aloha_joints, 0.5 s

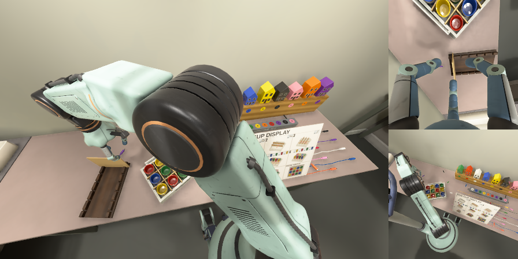R joints -54 31 74 -8 70 -76, 341 453 231, 0 -1 -100, -67 74 -1, 54, tips 0 -35 146, 31 18 147, -31 18 146. Torso joints 246. Base. Camera 47 197 685, 59 -11 -80, -18 -98 0
[-0.934, 0.534, 1.297, -0.147, 1.226, -1.329, 0.38, 0.000, -0.035, 0.146, 0.031, 0.018, 0.147, -0.031, 0.018, 0.146, 0.246, 0.000, 0.000, 0.000]

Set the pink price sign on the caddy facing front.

[-0.970, 0.723, 1.011, -0.145, 1.324, -1.698, 0.38, 0.000, -0.034, 0.146, 0.032, 0.018, 0.147, -0.030, 0.017, 0.146, 0.246, 0.000, 0.000, 0.000]
